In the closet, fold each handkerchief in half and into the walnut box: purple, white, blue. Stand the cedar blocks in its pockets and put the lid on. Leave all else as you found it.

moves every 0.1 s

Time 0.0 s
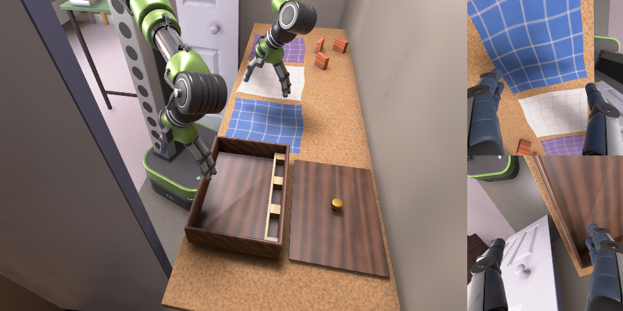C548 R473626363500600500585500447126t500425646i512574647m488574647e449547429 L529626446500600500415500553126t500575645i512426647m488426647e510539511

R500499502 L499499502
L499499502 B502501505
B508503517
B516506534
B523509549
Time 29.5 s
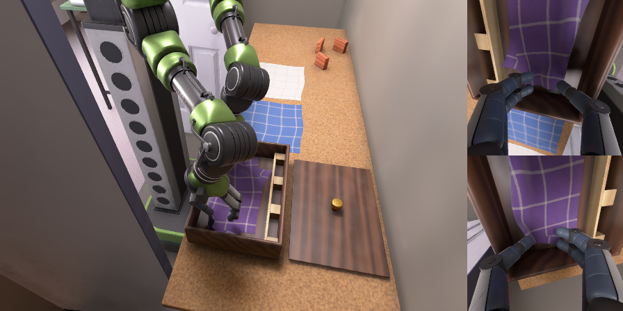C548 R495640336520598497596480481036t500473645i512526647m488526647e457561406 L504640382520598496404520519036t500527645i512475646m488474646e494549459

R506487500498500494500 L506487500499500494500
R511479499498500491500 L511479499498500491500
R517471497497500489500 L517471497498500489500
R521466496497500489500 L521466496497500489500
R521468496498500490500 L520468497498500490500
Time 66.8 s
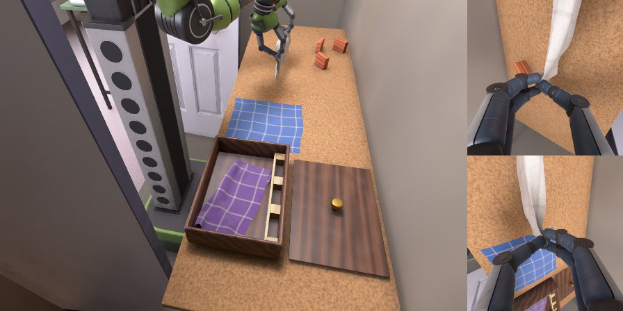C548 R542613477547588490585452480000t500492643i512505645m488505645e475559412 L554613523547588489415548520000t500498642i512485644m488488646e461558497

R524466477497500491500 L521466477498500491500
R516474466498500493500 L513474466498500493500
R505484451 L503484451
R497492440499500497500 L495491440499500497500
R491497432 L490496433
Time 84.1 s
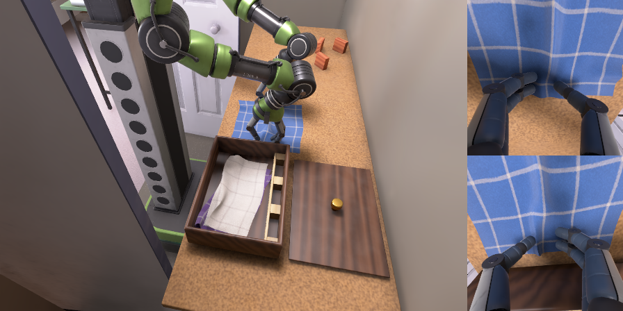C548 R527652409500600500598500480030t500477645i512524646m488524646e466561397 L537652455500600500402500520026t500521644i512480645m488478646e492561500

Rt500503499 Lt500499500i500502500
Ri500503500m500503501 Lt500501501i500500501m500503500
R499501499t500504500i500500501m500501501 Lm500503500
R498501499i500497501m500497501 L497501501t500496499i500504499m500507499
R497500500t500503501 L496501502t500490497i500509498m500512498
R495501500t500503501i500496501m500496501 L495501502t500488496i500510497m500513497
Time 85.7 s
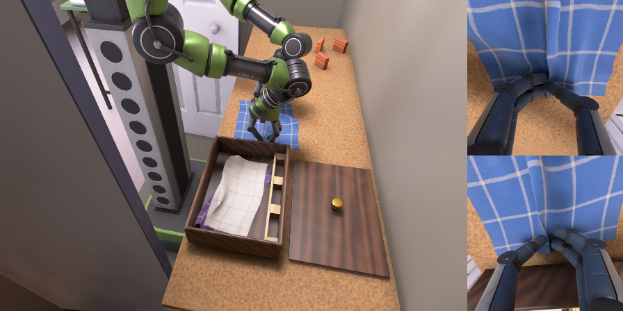C548 R525651410501600500598499480007t500495646i512521646m488517648e463561397 L533652456500600500402500520000t500507642i512493644m488495644e489561502

Rt500504498i500496499m500491497 Li500506498m500506498
Rt500508495i500491498m500486496 L498500500
Rt500512492i500488496m500483494 Lt500493498
Rm500485495 Li500506498
Rt500509495i500494498 Lm500507497
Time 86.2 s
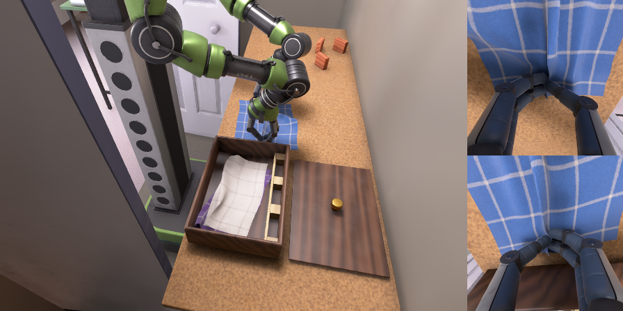C548 R524652410500600500598500480000t500501642i512514644m488511646e462561397 L533652456500600500402500520000t500507642i512494644m488494645e488561502

R498501500 Lt500493497i500507498
Lm500508497
R498500500500500499500 L499499501500500499500t500492497i500508497
R498498500500500497500 L499497501500500497500
R497494500499500494500 L498493501499500493500
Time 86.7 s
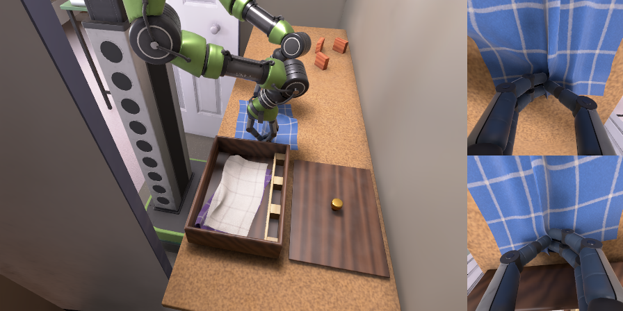C548 R524651410502600500598498480000t500501643i512513644m488511646e461561397 L533652456502600500402502520000t500507643i512494645m488495645e488561502

R498487500498500489500 L498486501498500489500i500508497m500509496
R497482500497500487500 L497482501497500487500
R497482501497500487500 L497482501497500487500t500491496
R498486501498500490500 L498486501497500490500
R499492500499500494500 L499491500
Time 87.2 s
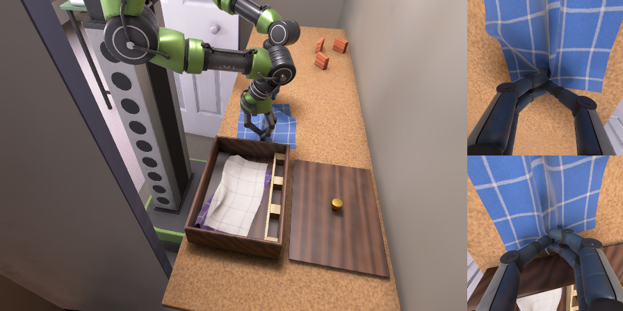C548 R523645410518598497596482481000t500501643i512513644m488511646e450560395 L532645456518598496404519519000t500507643i512495645m488495645e479561510

L500496500499500497500
L500499500
hold
hold
hold
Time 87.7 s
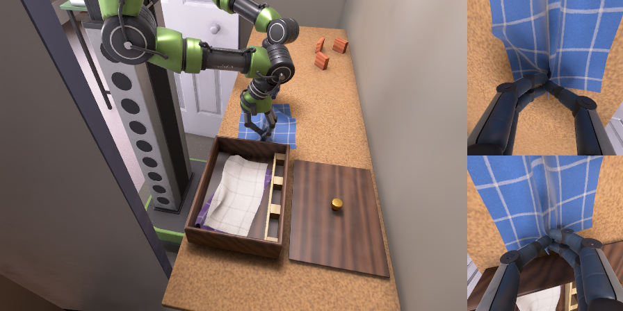C548 R524645410519598496596480481000t500501643i512513644m488511646e449560394 L533645456520598496404520519000t500507643i512495645m488495645e478561511

Rt500503498i500498500m500493497
Rt500487501i500505501m500504499
Rt500477503i500511502m500513500
Rt500473503i500512502m500516501
Rt500483502m500512501
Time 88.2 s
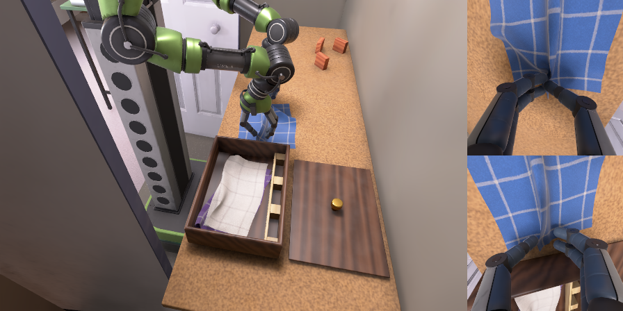C548 R523645409519598496596481481029t500477646i512523646m488523647e449560394 L533645456520598496404520519000t500506643i512495645m488495645e478561511

Rt500492500
Rm500502500
hold
R499501501
hold
hold
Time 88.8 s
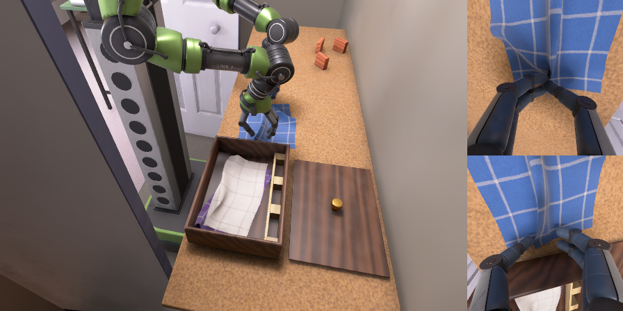C548 R523645410519598496596481481036t500473645i512526647m488526647e449560394 L533645456520598496404520519000t500506643i512495645m488495645e478561511

R500501500
R500502500
hold
R499500500
R499497500
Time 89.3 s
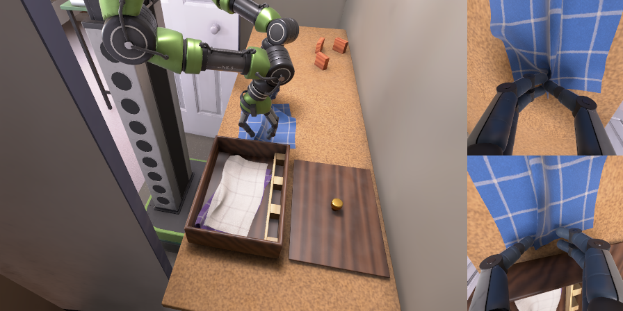C548 R524646410519598496596481481036t500473645i512526647m488526647e449560394 L533645456520598496404520519000t500506643i512495645m488495645e478561511

R499491500
R498484501499500499500
R494482502499500495500
R488485503498500490500
R482491503497500484500
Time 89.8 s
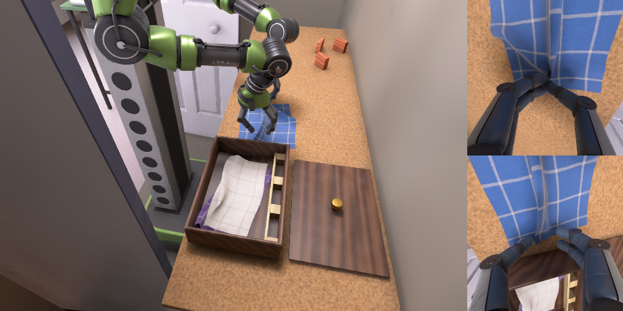C548 R522641410524597495595476481036t500473645i512526647m488526647e444559393 L533645456520598496404520519000t500506643i512495645m488495645e478561511

R477496504496500480500
R476501504496500479500
R478505504496500480500
R485512503497500486500
R491519502499500492500
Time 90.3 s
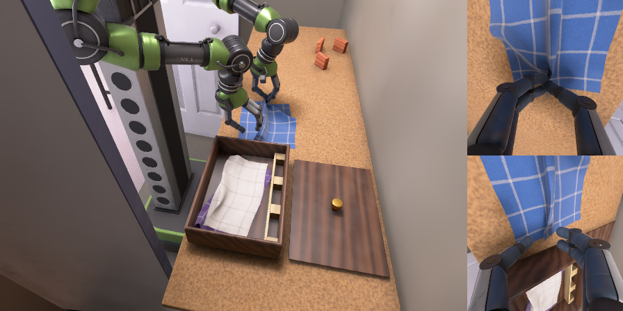C548 R514641411549587490585450483036t500473645i512526647m488526647e428553382 L532645456520598496404520519000t500506643i512495645m488495645e478561511

R496521501
R498519500
R499514501
R497509501
R492505502500500502500
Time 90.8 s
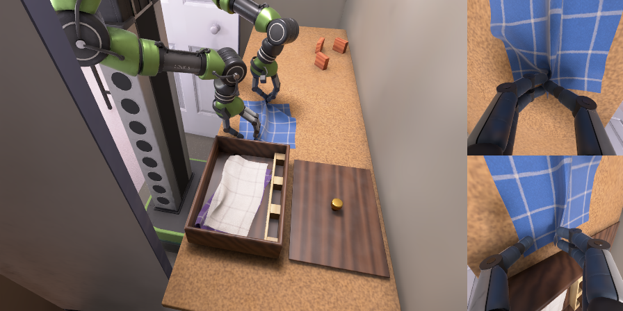C548 R513648411551585490584448483036t500473645i512526647m488526647e429554381 L533645456520598496404520519000t500506643i512495645m488495645e478561511

R487503504501500504500
R483502505501500506500
R481502505501500506500
R481501505501500506500t500496501
R481500505501500506500
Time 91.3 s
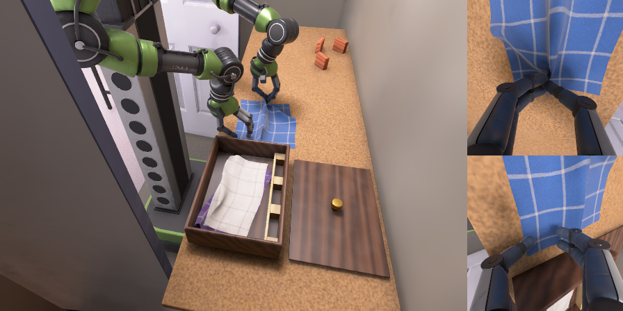C548 R507649413545589491587454482033t500476644i512526647m488526647e429553379 L533645456520598496404520519000t500506643i512495645m488495645e478561511

R484495504501500506500t500495502
R488488503501500505500t500494502
R496481502501500504500
R503478500501500503500t500500499
R514480497501500503500t500502499
